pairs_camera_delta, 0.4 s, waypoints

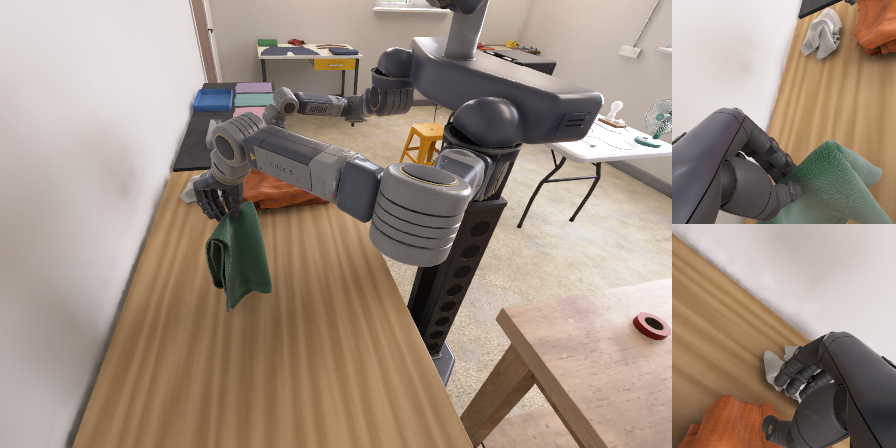R -291 -208 1085, -12 79 60, -97 4 -24, 30, tips 15 25 124, 21 69 125, 4 69 125, -12 70 122, -27 71 109. L -227 -27 688, -4 78 62, 74 44 -51, 3, tips 14 -35 125, 20 -53 126, 3 -53 126, -13 -49 122, -28 -49 109. Base. Camera 1507, 4 -78 -62

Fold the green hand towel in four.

R: position x=+0 y=+0 z=+0 grip=-1 thumb thumb_x=+0 thumb_y=+0 thumb_z=+0 index index_x=+0 index_y=+1 index_z=+0 middle middle_x=+0 middle_y=+0 middle_z=+0 ring ring_x=+0 ring_y=-1 ring_z=+0 little little_x=+0 little_y=+0 little_z=+0 | L: position x=-14 y=+14 z=-17 rotation rx=+0.5 ry=-9.8 rz=-8.0 grip=-3 thumb thumb_x=+4 thumb_y=-32 thumb_z=-13 index index_x=-1 index_y=+20 index_z=-9 middle middle_x=+1 middle_y=+10 middle_z=-5 ring ring_x=+1 ring_y=+1 ring_z=-1 little little_x=+0 little_y=+0 little_z=+0 | base forward=+0 left=+0 turn_left=+0.0
